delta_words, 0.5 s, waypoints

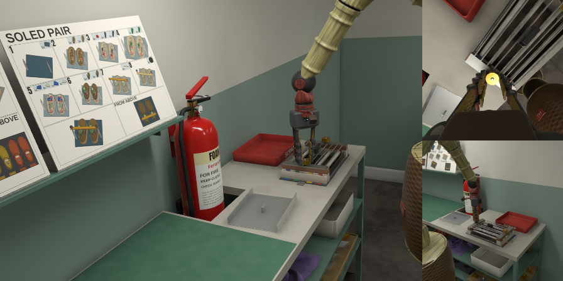R 287 560 1372, 0 100 0, 99 0 17, 31. Base. Camera 645, -3 32 95, 100 9 0

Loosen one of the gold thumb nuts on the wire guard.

R left 1 tipaway 1 ccw 67 close 31 B500500500
